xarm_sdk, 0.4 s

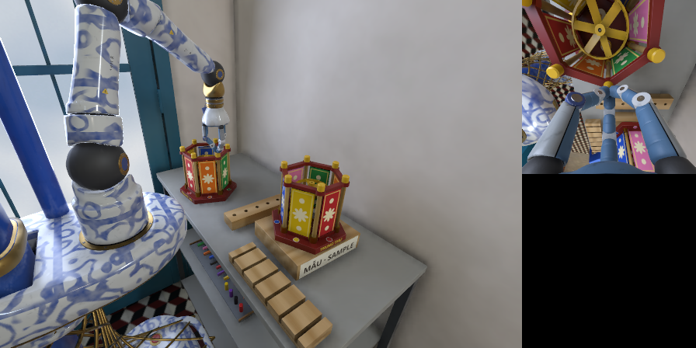R 422 178 211, 1 1 -100, 85 -53 0, 0, tips 0 -6 147, 6 4 147, -6 4 146. Base. Camera 53 -596 542, 52 72 -46, 81 -58 2
arm.set_servo_cartesian([422.2, 178.2, 211.2, 179.9, -0.5, 58.0])
arm.set_gripper_position(0)
arm.move_thumb(0.0, -5.9, 146.6)
arm.move_index(6.4, 4.3, 147.3)
arm.move_middle(-5.7, 4.2, 146.5)
base.move(0.0, 0.0, 0.0)

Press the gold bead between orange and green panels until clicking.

arm.set_servo_cartesian([411.9, 183.0, 220.8, 180.1, -0.1, 58.0])
arm.move_thumb(0.0, 0.2, 144.1)
arm.move_index(-2.3, -1.4, 142.7)
arm.move_middle(2.0, -1.4, 142.5)
